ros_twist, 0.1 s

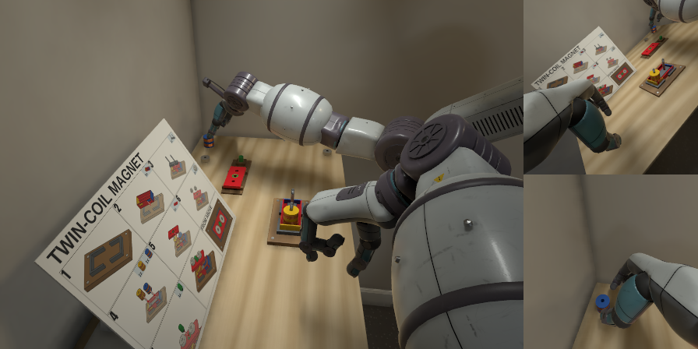R 963 -517 66, 52 4 -86, 6 -100 -1, 31, tips 22 23 153, 22 93 154, 9 55 93. L 520 59 154, 1 0 -100, -98 18 -1, 29, tips 22 -24 154, 22 -92 155, 9 -54 92. Base. Camera 523 478 570, 22 -81 -54, -96 -27 0

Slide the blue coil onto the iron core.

right_twist: {linear: {x: 0.032, y: -0.010, z: -0.054}, angular: {x: 0.00, y: 0.00, z: 0.00}}
right_gripper: {position: 0.031}
right_thumb: {thumb_x: 0.000, thumb_y: 0.000, thumb_z: 0.000}
right_index: {index_x: 0.000, index_y: 0.000, index_z: 0.000}
right_middle: {middle_x: 0.000, middle_y: 0.000, middle_z: 0.000}
left_twist: {linear: {x: 0.000, y: 0.000, z: 0.000}, angular: {x: 0.00, y: 0.00, z: 0.00}}
left_gripper: {position: 0.029}
left_thumb: {thumb_x: 0.000, thumb_y: 0.000, thumb_z: 0.000}
left_index: {index_x: 0.000, index_y: 0.000, index_z: 0.000}
left_middle: {middle_x: 0.000, middle_y: 0.000, middle_z: 0.000}
cmd_vel: {linear: {x: 0.000, y: 0.000}, angular: {z: 0.00}}
